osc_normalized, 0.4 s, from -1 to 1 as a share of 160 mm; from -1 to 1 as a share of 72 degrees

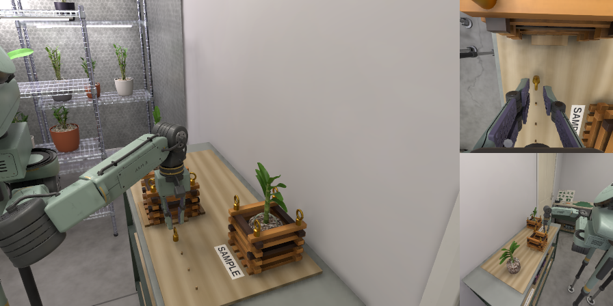R 564 -163 907, 0 0 -100, 100 0 0, 22. Base. Camera 396 -921 1454, 37 84 -41, 92 -39 2

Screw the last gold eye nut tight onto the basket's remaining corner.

[-0.001, -0.001, -0.011, 0.000, 0.000, 0.000, 0.63, 0.000, 0.000, 0.000]
